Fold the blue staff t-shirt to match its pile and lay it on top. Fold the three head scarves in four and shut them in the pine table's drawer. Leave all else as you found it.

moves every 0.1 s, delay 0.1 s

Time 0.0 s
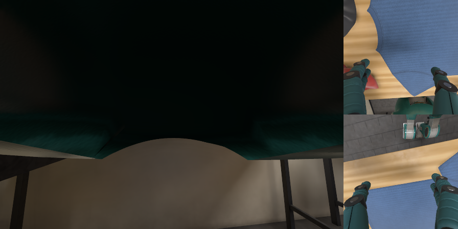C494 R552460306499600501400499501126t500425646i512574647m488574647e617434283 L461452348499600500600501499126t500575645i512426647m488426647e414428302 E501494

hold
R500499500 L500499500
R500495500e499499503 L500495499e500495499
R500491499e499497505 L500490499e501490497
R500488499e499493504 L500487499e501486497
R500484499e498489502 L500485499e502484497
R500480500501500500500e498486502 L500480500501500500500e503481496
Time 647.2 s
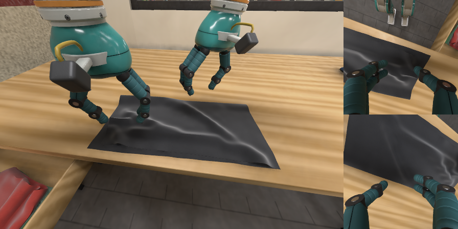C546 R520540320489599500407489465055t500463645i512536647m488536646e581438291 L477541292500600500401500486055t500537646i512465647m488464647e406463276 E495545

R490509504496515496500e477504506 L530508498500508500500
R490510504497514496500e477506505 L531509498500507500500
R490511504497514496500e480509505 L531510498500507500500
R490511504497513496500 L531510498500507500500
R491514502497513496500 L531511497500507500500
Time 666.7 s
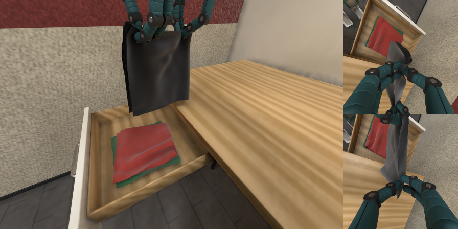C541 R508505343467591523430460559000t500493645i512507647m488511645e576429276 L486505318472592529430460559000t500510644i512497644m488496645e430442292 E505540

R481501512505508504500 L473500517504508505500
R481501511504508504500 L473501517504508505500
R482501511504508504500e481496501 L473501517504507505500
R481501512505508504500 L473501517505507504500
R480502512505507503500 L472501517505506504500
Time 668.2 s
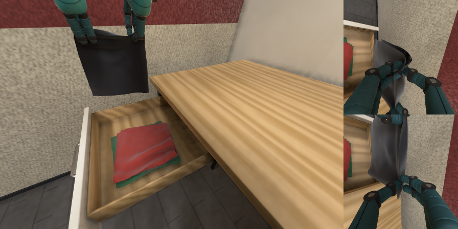C541 R470509362464573558465431564000t500493645i512507647m488511645e538433277 L443510347468573561465432564000t500510644i512497644m488496645e398444280 E505540

R489518522507503503500e485531505 L483516523506502504500
R491520523507501502500e493538508 L486519522507500503500
R492523522506501502500e495544508 L488522520507499503500
R493522521506500502500e494546504 L489521518506499503500
R496517517505500502500 L492517513505500502500
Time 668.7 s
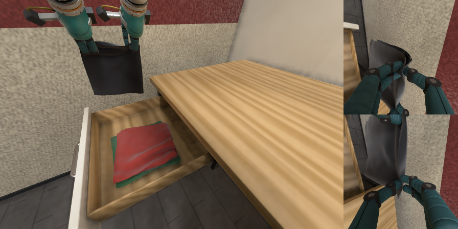C541 R463519373462564567472423557000t500493645i512507647m488511645e530451280 L435519359465564569472423557000t500510644i512497644m488496645e398450282 E505540

R499512512 L494511508
R501507507502501500500 L496506504502500500500
hold
hold
L499501500500499500500
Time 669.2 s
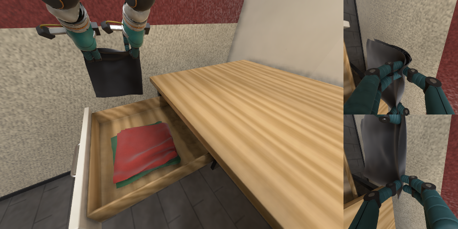C541 R462523377461560570473420554000t500493645i512507647m488511645e528464279 L434523362465560572473420554000t500510644i512497644m488496645e399455283 E505540

hold
hold
L498499499
hold
hold
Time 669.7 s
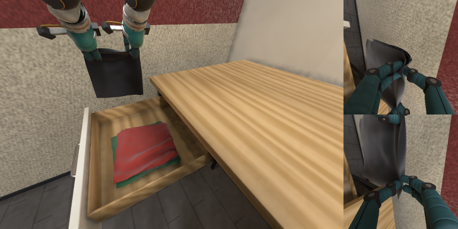C541 R462523377461560570473420554000t500493645i512507647m488511645e527464279 L434523362464560571474420554000t500510644i512497644m488496645e399455283 E505540

hold
hold
hold
hold
hold
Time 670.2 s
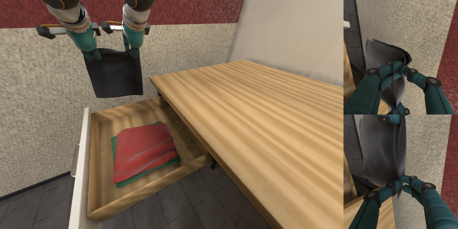C541 R462523377461560570473420554000t500493645i512507647m488511645e527464279 L434523362464560571474420554000t500510644i512497644m488496645e399455283 E505540

hold
hold
hold
hold
R504504501 L499504500
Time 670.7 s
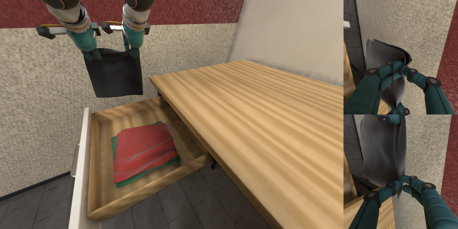C541 R462523377461560570473420554000t500493645i512507647m488511645e527464279 L434523362464560571474420554000t500510644i512497644m488496645e399455283 E505540

R504509501 L499508500
R505515501 L499515498
R506520500 L499519497
R507522498 L499521496
R508522496 L500521494
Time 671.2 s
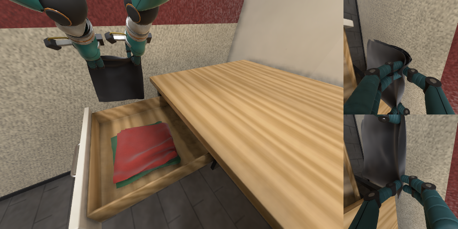C541 R462530376460560570473420554000t500493645i512507647m488511645e527468279 L434530362465560571474420554000t500510644i512497644m488496645e400458284 E505540

R510520494499500498500e506503502 L501520491500498499500
R512518491498501498500e509498504 L502518488498498498500
R514514488497501498500e510489505 L504514485497499498500
R514511486496501497500e512484506 L505511483497499498500
R515509484496501497500e516485507 L506510481497499498500
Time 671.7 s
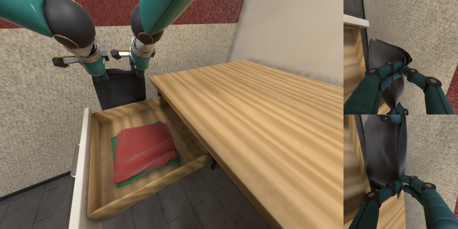C541 R465539370461563567471422556000t500493645i512507647m488511645e530468280 L437539356466563569472422556000t500510644i512497644m488496645e401463285 E505540

R515509483497501497500e519488507 L506509481496499498500
R515505484498501497500 L507506481497499498500
R515508483497501498500 L507508481497499498500
R514508484496501498500 L507509481497499498500
R514509484496500497500 L507509481496499498500
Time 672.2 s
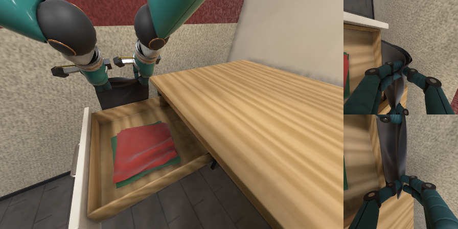C541 R471544360464568563470427561000t500493645i512507647m488511645e538461283 L442544346468568565469427561000t500510644i512497644m488496645e401465285 E505540

R514509484497500497500 L507510481496499498500
R514509484497501497500 L507510482496499498500
R514510484496501497500 L507510482496499498500e504502502
R514510484496501497500 L507510482496499498500
R514510484496501497500 L507511482496499498500
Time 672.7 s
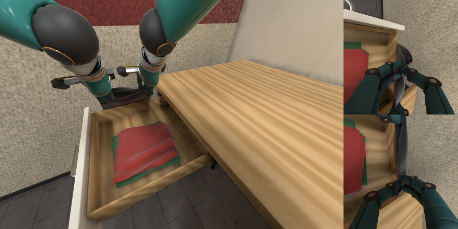C541 R476549350466574558467433566000t500493645i512507647m488511645e544458284 L447549336470574560467433566000t500510644i512497644m488496645e402467286 E505540

R513511484496500497500e505495500 L507511482496499498500
R513511485496500497500 L507511482496499498500
R514510485496501497500 L507511482496499498500
R514512484496501497500 L507512481496499498500
R513512484496501497500 L507512482496499498500
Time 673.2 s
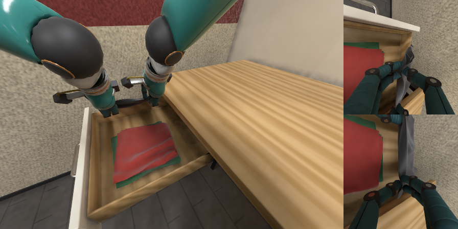C541 R481555341469580552464439571000t500493645i512507647m488511645e547457285 L452555327473579555464439571000t500509644i512496644m488496645e404470286 E505540

R513512485496501497500 L507512483496499498500
R513512485497500497500 L507512483496499498500
R513513485497500497500 L507513482496499498500
R513513485497501497500e503501500 L507514483496499498500
R512514486496501497500 L507514483496499498500
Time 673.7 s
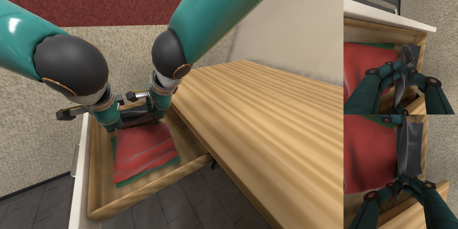C541 R485562332472584547462446575000t500493645i512507647m488511645e550458285 L457562317476584549462445575000t500509643i512496644m488496645e406475287 E505540

R512514486496500497500 L506514483496499498500
R512515485497500497500 L506515483496499498500
R511514487497500498500 L506514485497499498500
R509511490497500498500 L504511488498499499500
R508507494 L502508491498499499500
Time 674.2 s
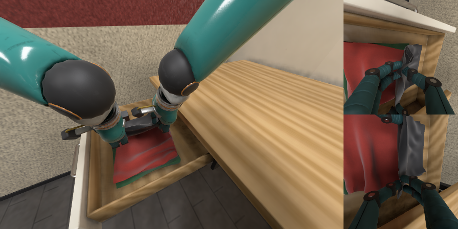C541 R490569324474588541460452578000t500493645i512507648m488511645e551461285 L461569309478587543460451578000t500509643i512496644m488496645e408481287 E505540

R506504497 L500505495
R504502500500501499500
R504501501
hold
R504500501
hold
R504501501
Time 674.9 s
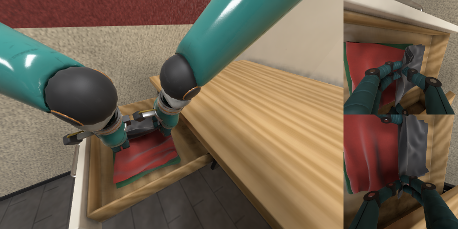C541 R490571322475588540460453579000t500493645i512507648m488511645e552462285 L462571308479588542460453578000t500509643i512496644m488496645e409483287 E505540

R504502499500500499500 L499502497499500500500
R505504498499500498500 L499505495
R507508495498500498500 L500508492498499499500
R507510493498501498500 L501510491497499498500
R508510492498501497500e497502500 L501510490497499499500
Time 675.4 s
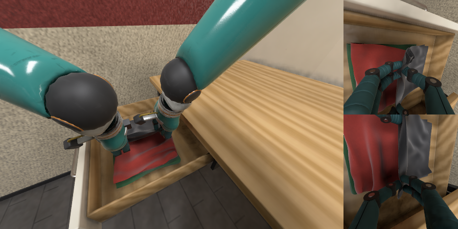C541 R491574319476590538460456580000t500493645i512507648m488511645e552464285 L463574305481590540459456580000t500509643i512496644m488496645e409484286 E505540

R508510492497500497500e496501500 L501510489497499499500
R508510492497500497500e498502500 L501511488497500499500
R509510492498500497500e499503500 L502510489497500499500
R509510492498500498500e499503500 L502510489496499499500
R508509491497501498500e499503500 L501510489496499498500
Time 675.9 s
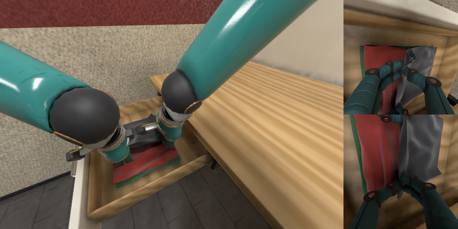C541 R493578315479592534458461582000t500493645i512507648m488511645e550464285 L465578300482592536459460582000t500509643i512496644m488496645e410487286 E505540

R508509491497501497500 L501509488497499498500
R508508492498500497500 L501508489497499499500
R507506494498500498500 L501507491
R507505497 L500505494498499499500
hold
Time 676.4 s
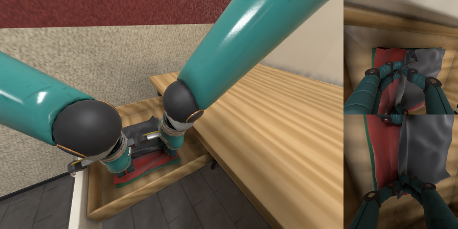C541 R495582310481594529458466584000t500493645i512507648m488511645e549466285 L466582295484594531458465584000t500509643i512496644m488496645e411491285 E505540

R505501501
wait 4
R505501501 L498501498
R505501500 L499502497500499501500
R505502499500500498500 L499503495
R505503498 L499503495
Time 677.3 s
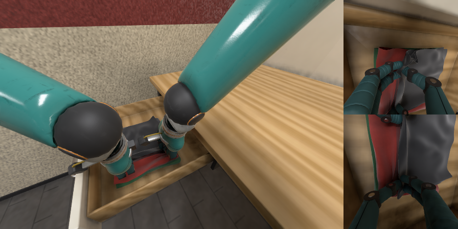C541 R495583309481594529458466584000t500493645i512507648m488511645e549467285 L467583294485594530458466584000t500509643i512496644m488496645e411492285 E505540

R505502499 L499502496
R506502500 L499502496
R505501500
hold
L498500499
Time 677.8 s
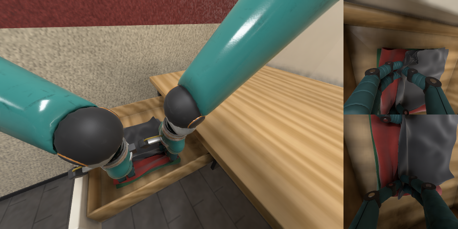C541 R496583308482594529458466584000t500493645i512507648m488511645e550467285 L467584293484594530458466584000t500509643i512496644m488496645e412492285 E505540

hold
R500500500500500500500 L500500500500500500500
hold
hold
hold
R500500500500500500500 L500500500500500500500
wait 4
Rt500515492i500486493m500493497 Lt500489494i500506497m500509495
Rt500502497i500498497m500501499 Lt500499499i500496500m500497499
Rt500488500i500511499m500509501 Lt500510501i500485502m500485501
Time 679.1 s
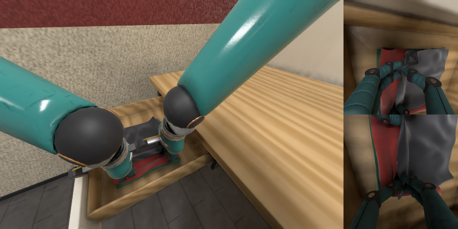C541 R495583308481594528458466584000t500493645i512507648m488511645e550468285 L467584293484594530458466584000t500509643i512496644m488496645e412492285 E505540

Rt500484501i500514500m500511502 Lt500514502i500483502m500483501
Rt500483501i500515500m500510502 Lt500514502i500485502m500484501
Rt500488501i500508500 Lt500507501i500492501m500492501
Rt500492500m500502500
Rt500494500 Li500499500
